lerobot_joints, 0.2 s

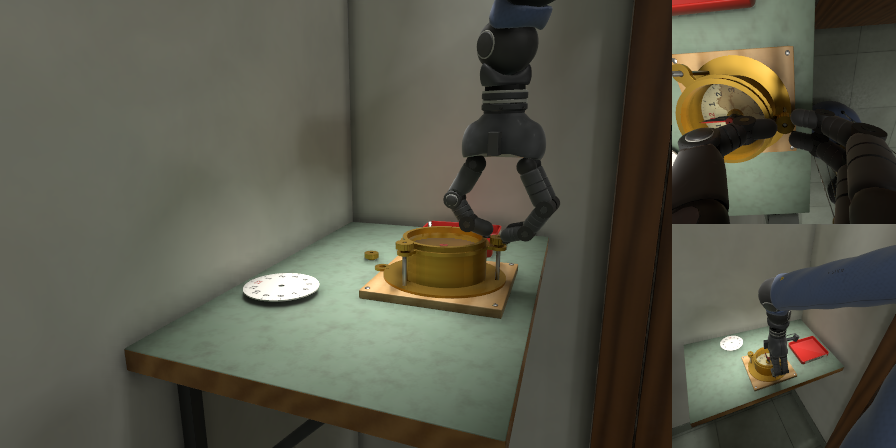R joints 137 24 -126 121 -56 29 -36, 629 -72 83, 0 0 -100, -78 -62 0, 14, tips 0 -20 158, 15 17 160, -15 17 161. Torso joints 450. Base. Camera 41 374 279, 92 -31 -23, -33 -94 -3
{"j1.pos": 136.6, "j2.pos": 23.5, "j3.pos": -126.1, "j4.pos": 121.2, "j5.pos": -56.1, "j6.pos": 28.6, "j7.pos": -35.8, "grip.pos": 9, "thumb_x.pos": 0.0, "thumb_y.pos": -19.6, "thumb_z.pos": 158.1, "index_x.pos": 15.2, "index_y.pos": 16.9, "index_z.pos": 160.3, "middle_x.pos": -15.2, "middle_y.pos": 17.2, "middle_z.pos": 160.6, "t1.pos": 449.9, "forward.pos": 0.0, "left.pos": 0.0, "turn_left.pos": 0.0}

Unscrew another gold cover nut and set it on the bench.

{"j1.pos": 137.7, "j2.pos": 22.8, "j3.pos": -127.8, "j4.pos": 121.5, "j5.pos": -54.0, "j6.pos": 28.9, "j7.pos": -60.7, "grip.pos": 0, "thumb_x.pos": 0.0, "thumb_y.pos": -8.4, "thumb_z.pos": 151.9, "index_x.pos": 15.2, "index_y.pos": 7.4, "index_z.pos": 155.1, "middle_x.pos": -15.2, "middle_y.pos": 7.5, "middle_z.pos": 155.4, "t1.pos": 450.0, "forward.pos": 0.1, "left.pos": -0.1, "turn_left.pos": 0.0}
